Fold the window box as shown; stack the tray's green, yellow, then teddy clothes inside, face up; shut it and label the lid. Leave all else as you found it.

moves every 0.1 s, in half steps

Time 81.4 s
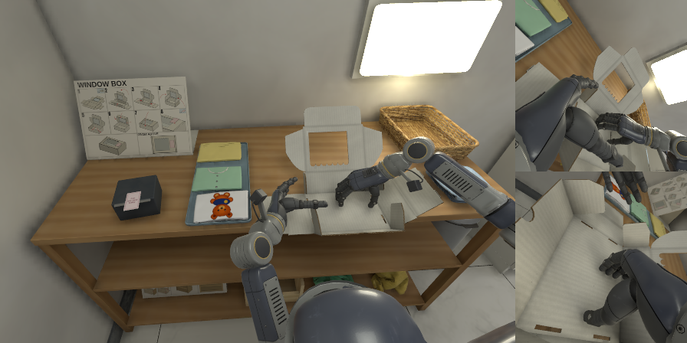C541 R573650385499600501401499513075t515501624i521591625m504591625r488592621l473594608e652623333 L530620367592502538537472412096t515519621i524382618m504358610r483357600l468432612e513660266

Li501492495m500495497l504510499
Li501493495m500496497l504510498
L503506503i501493495m500496497l505510498
L523530508500498500500i501492494m500496497l504510497
L541556515504498501500i501491493l504510496
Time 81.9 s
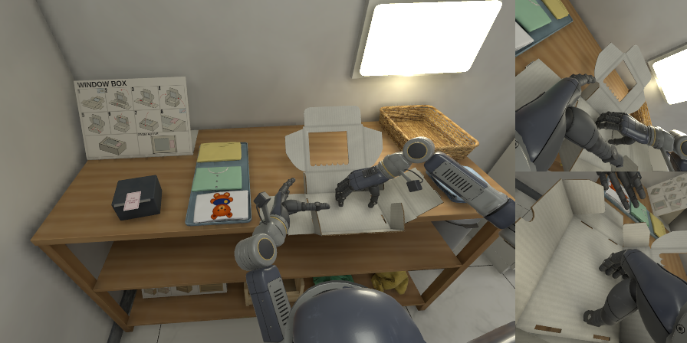C541 R573650385499600501401499513075t515501624i521591625m504591625r488592621l473594608e652623333 L534624369592502539538472412096t515519621i526369610m504350605r482355598l475448609e516661265

L539560515513506506500i500493494m500497498l504510496
L524552513522512510500i500494494m500497497l504509495
L509538511521512508500i500494494l503508495
L505524512515510506500i501493493
L502512517505506504500i501495494l502503497
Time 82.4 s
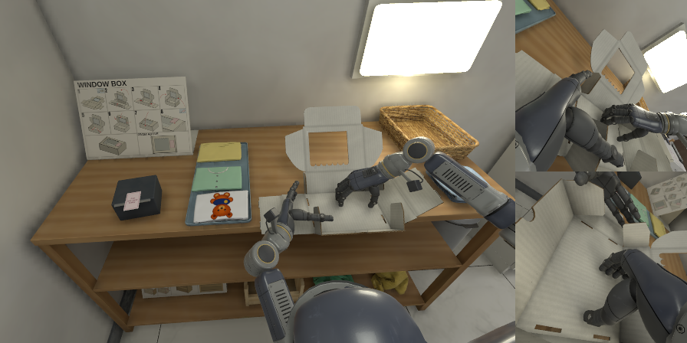C541 R573650385499600501401499513075t515501624i521591625m504592625r488592621l473594608e652623333 L539634372595502530530488405096t516519621i526358599m504347602r482355598l480461602e523660262

L501506525t498500500l502502497
L502506530498502499500t494500500i500499498l501502497
L502506530t492499499l501502497e446496516
L502508530500502500500t490498499l501502497e448494517
L503510528500504500500t491497500l501502497
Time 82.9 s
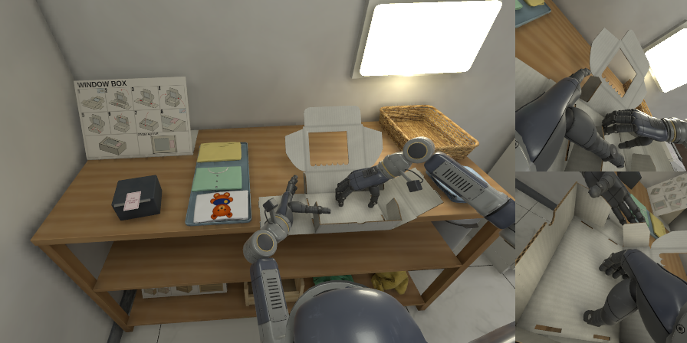C541 R573650385499600501401499513075t515501624i521591625m504592625r488592621l473594608e652623333 L539635379596502528528487405096t517519620i527357597m504347602r482355598l482464596e510660267

L507512529t497498501l500502497
L507512529502504501500t497499501l500501497
L509512527504506501500l500501497
L510510525506506502500t496499500l500501497
L512512524502508501500t497498500l501501497
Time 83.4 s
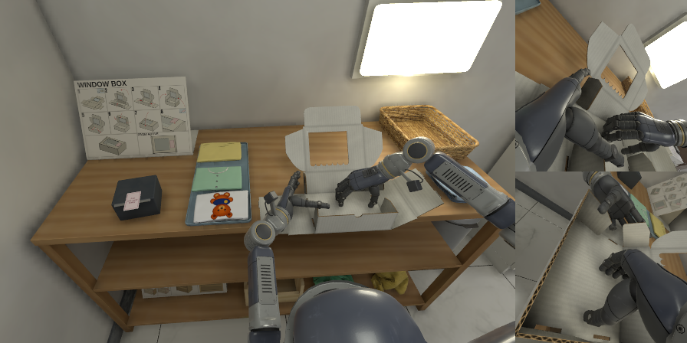C541 R573650385499600501401499513075t515501624i521591625m504591625r488592621l473594608e652623333 L541638386597502522523489403096t517519620i527357597m504347602r482355598l482466591e500658273

L513514522496512499500l501501497
L508512517496508499500l500501497
Lt493497501l500501497
Ll500501497
Ll500501497
Lt493499500m500508507r501506506l500501497
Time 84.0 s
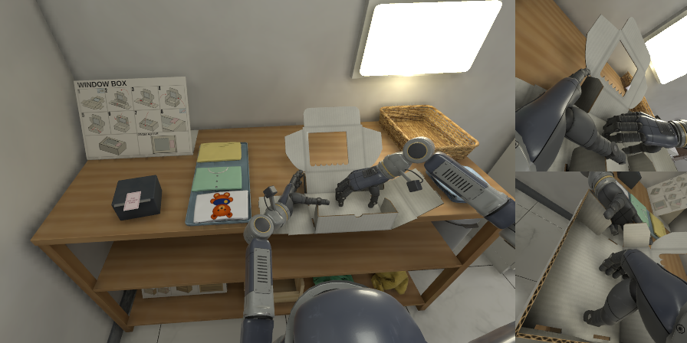C541 R573650385499600501401499513075t515501624i521591625m504591625r488592621l473594608e652623333 L542639388598502518518486403096t520517621i526357597m504347602r482356598l483468585e495656278

Lm500511510r503510510l500500497
Lm499511510r503510510l500500497
Lt494499501m499512509r502511509l500500497
Lm499512509r501510507l500500497
Lt495499500i500500501m499512508l500500497
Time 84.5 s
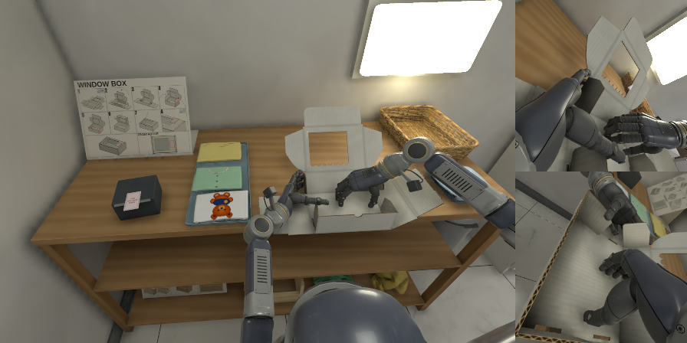C541 R573650385499600501401499513075t515501624i521591625m504591625r488592621l473594608e652623333 L542639388598502519519487403096t519516622i527358598m504359613r485371612l483468580e495656278

Lt496499500i500500501m499512508r501509505l500500497
Li500498499m500512508r501512507l500500497
Lt494499500i501496494m500512507r502512507l500500497
Lt493499500i500496495m501513507r502512506l500500497
hold
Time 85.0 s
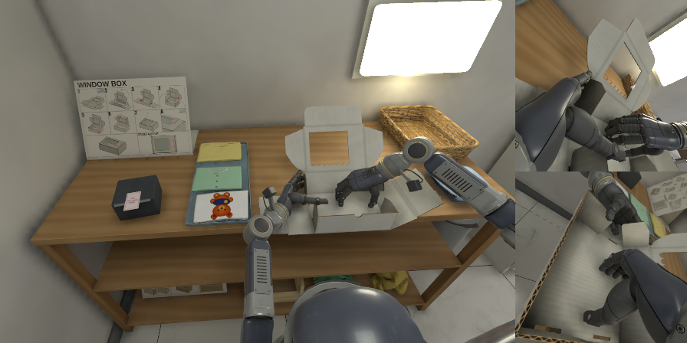C541 R573650385499600501401499513075t515501624i521591625m504591625r488592621l473594608e652623333 L541639389598502520520487403096t520514622i527360601m504365616r486377615l483468575e495656278

hold
Lt493499500m500513507r500503501l500499497
L510504492t491498500
L509508490t490498500
L509514490t489499499r501506502
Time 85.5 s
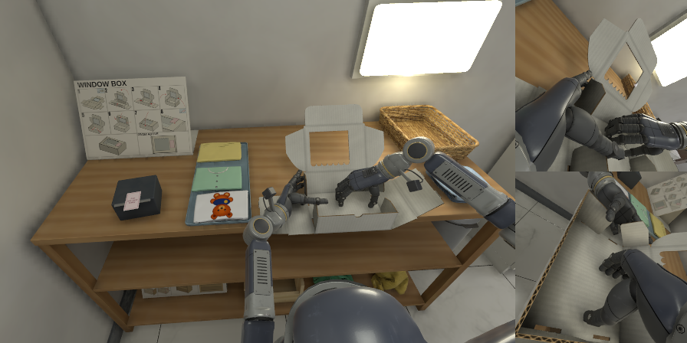C541 R573650385499600501401499513075t515501624i521591625m504591625r488592621l473594608e652623333 L541639388598502520520487403096t520511623i528359600m504366617r485377615l483467572e496656277

L509514490t489502499i499496495m499512506r501508503
Lt488503498i497496495m499511505r502509504
hold
Li501496495m500502500r499497499
Lm500503501r498496499l499501500
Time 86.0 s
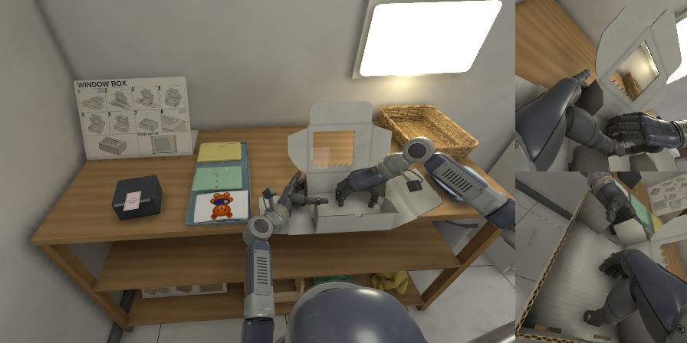C541 R573650385499600501401499513075t515501624i521591625m504591625r488592621l473594608e652623333 L542639388598502519519486403096t521508624i526355596m504377622r487381617l483467572e496656277

Lr497496499
Li501500499m500504501r499498499
Lm500506502
L508510494504504499500i500502502m500507503r501501500l500499500
L509512490511508499500
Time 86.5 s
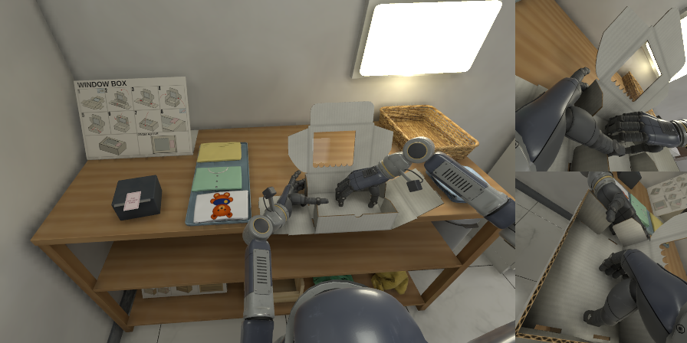C541 R573650385499600501401499513075t515501624i521591625m504591625r488592621l473594608e652623333 L542640388598502518518487403096t522508624i527355595m504381623r485379616l482468572e495656277

L510512486515512500500
L511518482514510494500
L512522480512504487500i500501501m500504502l501500500
L511524482509502490500m500506502
Lm501508502l502501500
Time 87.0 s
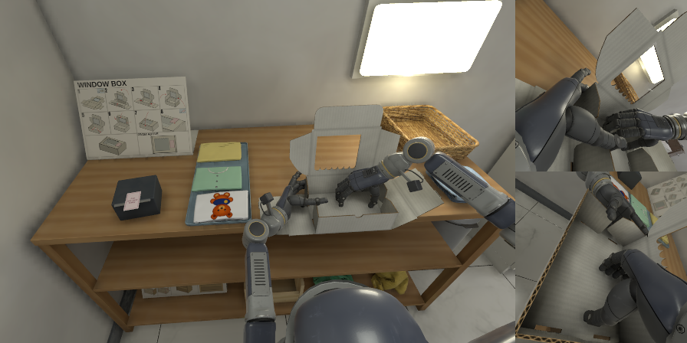C541 R573650385499600501401499513075t515501624i521591625m505591625r488592621l473594608e652623333 L541639386599498515515494401096t527501626i527357597m503385625r486379616l483467572e497656277

L513526489504504493500m501508502
Lm500508502
Lm500507502l499500500
hold
R504524499t500503501i500497500m499497501r500493500l500495501
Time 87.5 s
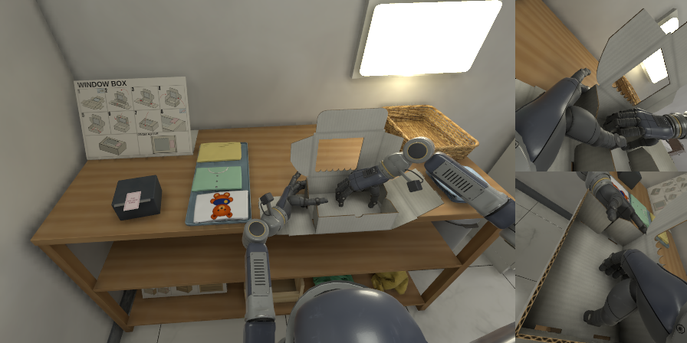C541 R573650385499600501401499513075t515501624i521591625m505591625r488592621l473593608e651623333 L541639386599499515515494401096t527500626i527357597m503390626r486379616l483468572e497656277

R505500497t500512501i500493500m499495500l500493502 L510526492
R507466496498498499500t501524500i500487500m500492500e506480510 L505524497
R504426493t502533496i500483499m500488499e509460519
R502398486t502527494i500484498m500489499
R516404471498512506500t499486500i500506500m500501501 Ll499499500
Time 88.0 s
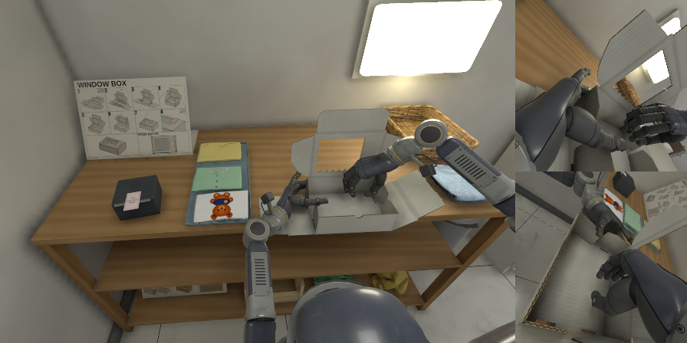C541 R575634382499600500401499513025t517535621i521571624m504578624r488585621l473587610e653616336 L542639387599499515515493401096t526503625i527357597m503393627r486379616l483468572e497657277

R536422460496528514500
R533456470497524512500
Ll499500500
hold
R496500501500500500500 L498502501500500500500l499501500
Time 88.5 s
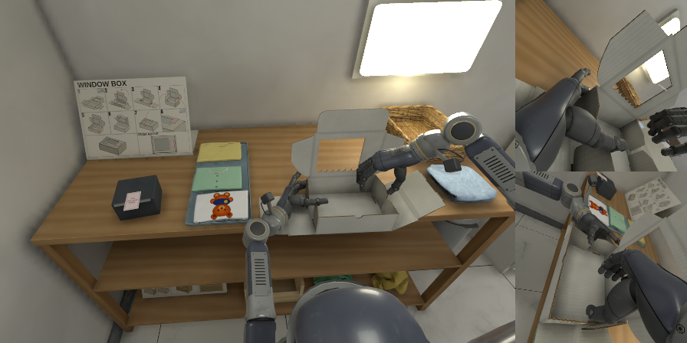C541 R580626377492600499404493526059t515510624i521584625m504584625r488585621l473587610e660617332 L542639387599500516516493401096t526504625i527357597m503393627r486379616l483467572e497657277

hold
hold
L502506492t487502498m500502500
R501500496
hold
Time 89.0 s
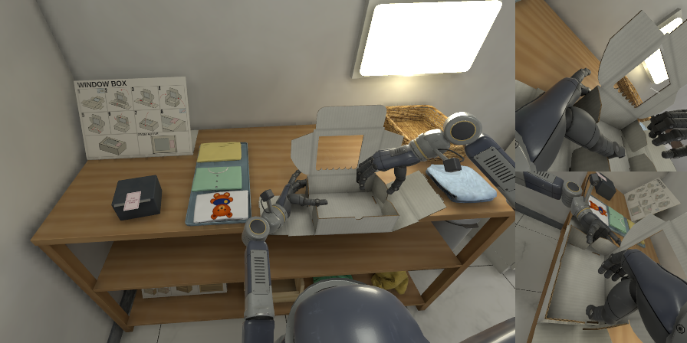C541 R580626377492600500404493526059t515510624i521584625m504584625r488585621l473587610e660617332 L541638387599500516516492402096t521510623i527357597m503394627r486379616l482468572e496656277

R519490482498514508500 L503518490505502495500
R551470456495538519500 L504532485509506490500
R583464452486546527500 L504536485511506491500t486505498m500501500l501500500
R600472475478536529500 L506536487
R604480497471528529500e536528437
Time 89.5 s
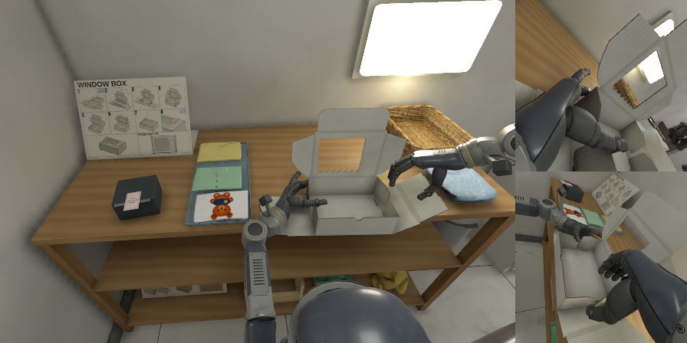C541 R598619369471595493419479555059t515510624i521584625m504584625r488585621l473587610e669626318 L541639386599497513513496401096t528505624i527357597m503393627r486379616l483468572e498656277

R609482503469526529500e532520444
R606490498466524532500e521524446 Ll500499500
R596502491465524538500e509534442 Ll499499500
R587512484464524542500
R582518479463524544500
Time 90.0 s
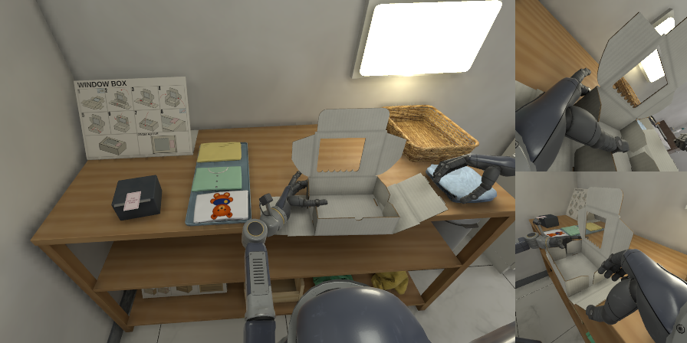C541 R624618366436573476444476579059t515510624i521584625m504584625r488585621l473587610e674635302 L541639386599498513513496401096t529506624i527357597m503393627r486379616l483467572e497656277

R558516485473518532500
R522508494488508513500
hold
hold
hold
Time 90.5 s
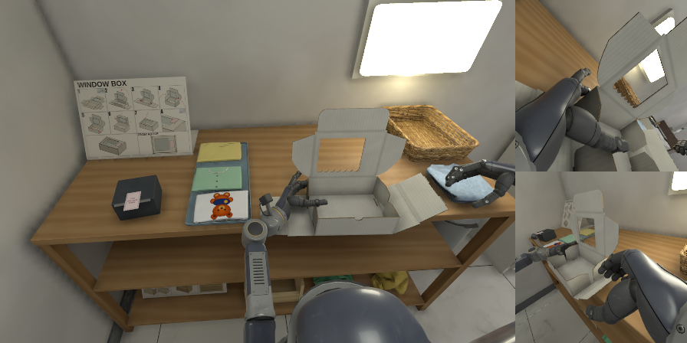C541 R629619365428564474451478584059t515510624i521584625m504584625r488585621l473587610e672639296 L541639386599498513513496401096t529506624i527357597m503393627r486379616l483467572e497656277

hold
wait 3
R509524488500504500500
R525550476498506499500
R533560472498506499500
R528558474500506500500
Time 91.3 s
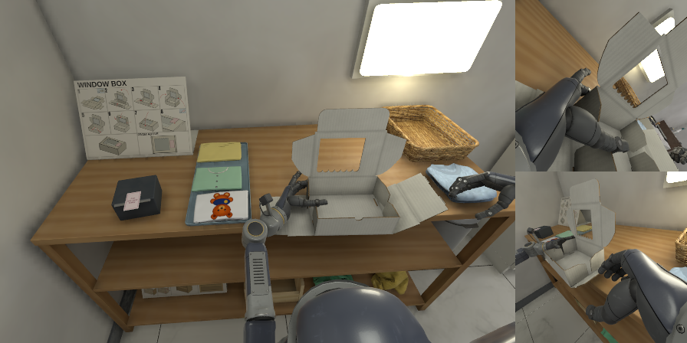C541 R634628361427564476454479586059t515510624i521584625m504584625r488585621l473587610e669644290 L541639386599498513513496401096t529506624i527357597m503393627r486379616l483467572e497656277

R502548486500504500500e479522469
R474536495
R463528500
R462522502501498498500
R461498508512492495500
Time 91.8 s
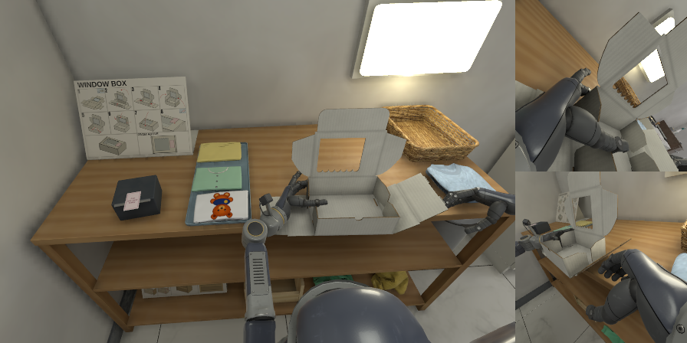C541 R630637359426564477455478587059t515510624i521584625m504584625r488585621l473587610e662650285 L541639386599498513513496401096t529506624i527357597m503393627r486379616l483467572e497657277

R460472516523484492500
R459462522529480491500
R456464525533480492500
R453470527537478493500
R451474528539478494500
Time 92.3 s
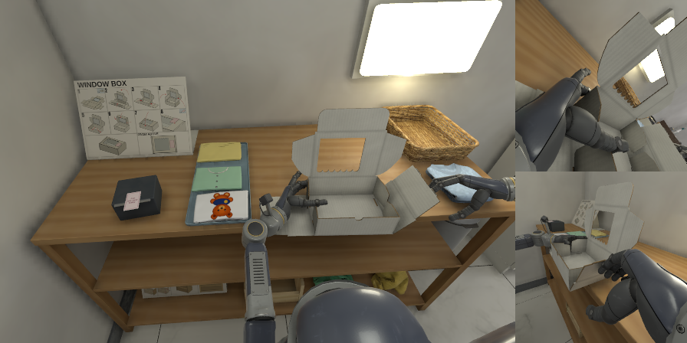C541 R619630365435574484439460568059t515510624i521584625m504584625r488585621l473587610e665646294 L541639386599498513513496401096t529506624i527357597m503393627r486379616l483467572e497657277

R449482528540478498500
R448490525541478503500e491496525
R447496521542478507500
R443500518542478507500
R442504515534480505500
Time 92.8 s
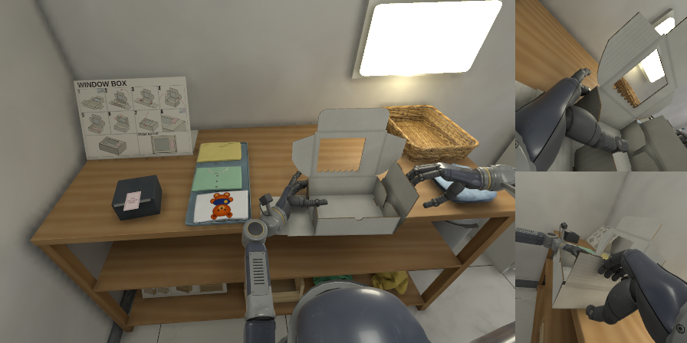C541 R606627372434575500429438534059t515510624i521584625m504584625r488585621l473587610e661645301 L541639386599498513513496401096t529506624i527357597m503393627r486379616l483467572e497656277

R441510513525480499500
R443518511515476490500i500501501
R448522509507474481500
R465516505502484486500i500501501
hold
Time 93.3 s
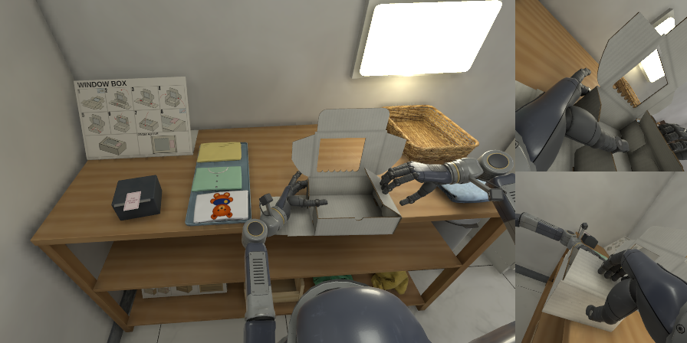C541 R593631374440580497420441511059t515509624i521584626m504583625r488585621l473587610e659641311 L541639386599498513513496401096t529506624i527357597m503393627r486379616l483467572e497656277

R494502498501500498500
R496502499i500501499
R494506500499500496500t500505500m500496500r500496500l500497500
R482524505498494483500t500513500i500492499m500488500r500488500l500489500
R468544510496490470500i500488500r500488500e505472536
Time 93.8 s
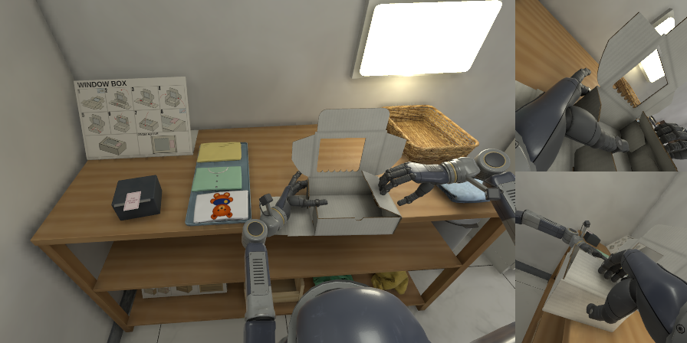C541 R592633374444583497417445509053t515514624i521583625m504581625r488581622l473582610e659640312 L541639386599498513513496401096t529506624i527357597m503393627r486379616l483467572e497656277

R473546507493490463500t500504500i500488500m500493500r500495500l500492499e508466538
R485538502494494461500t500502500i500495500m500501500r500496500
R490532497494496461500t501502500m500499500r500496500l500496500
R493528496494496461500t501505500i500499500m500497500r500499500
R495526495494496461500t501506499i500497499l500497500
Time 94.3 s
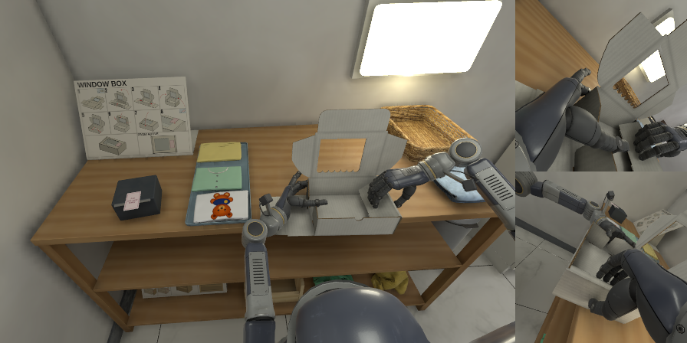C541 R589642375475596490403476504037t515521624i521573625m504574625r488573621l473572609e660631322 L541639386599498513513496401096t530506624i527357597m503394627r486379616l483467572e497657277

R497524495494496461500t500506499m500497500r500499500l500498500
R497518495495496464500i500497500m500496500l500498500 Ll499501500
R499514496496498470500t500504499i500497500r500498500 Ll499502500
R499510496496500482500t500505500i500496500m500496500r500497500l500498500 Ll499503501
R501506498t501506499i500495499m500496499r500499500 Ll500502501
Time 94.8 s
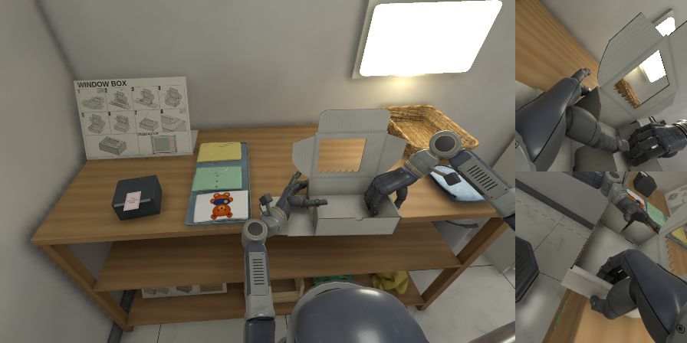C541 R589646373502599486400503502029t515526623i521569625m504571625r488571621l473569609e658624329 L541639386599498513513496401096t530506624i527357597m503394627r486379616l483468572e497657277

Rt501508499i500495499m500496499r500499500l500498500 L504532493
R501504498501500498500t501509498i500495499m500496499r500498500l500498500 Ll500499499
Rt501505499i500497500m500497500r500499500
Rt500501500i500499500m500498500
Rt500499500i500500501m500499500 Lt497509497m500491498r499492496l499499500
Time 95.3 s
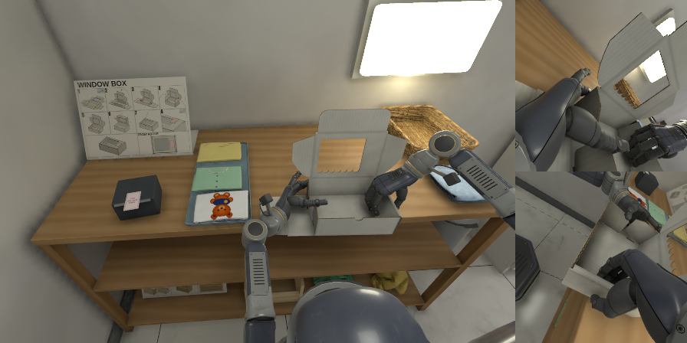C541 R590646373503599486400504502026t515528623i521568625m504569625r488570622l473567609e658624329 L541639386599498513513496401096t529507624i527357597m503394627r486379616l483468572e497657277

Rt500498501 Lt508510496m500486496r499489493l499499501
Rt500498501i500501500 Lt508510496m500487496r499490493l498498501
Rt500498500 Lt506508496m500489496r499494496
Rt501499500 Lt506504497m500493498
Rt501499500 Lt506503497m500495499l500501500
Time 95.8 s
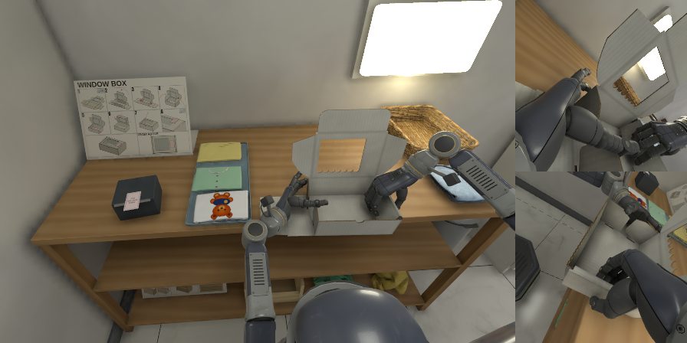C541 R590646373503599486400504502029t515525624i521569625m504569625r488570622l473567609e658624329 L542640385599501513513499401096t545514619i527357597m503376622r484366608l482466573e498657277

Rt500498500i500502500m500502500r500501500l500507500 Lt506502498m500496499l501503500
Lt506500499m500496499l502504499
Rm500502501 Lt506499499
Lt507498498l500502498
Lt508499497l498499499
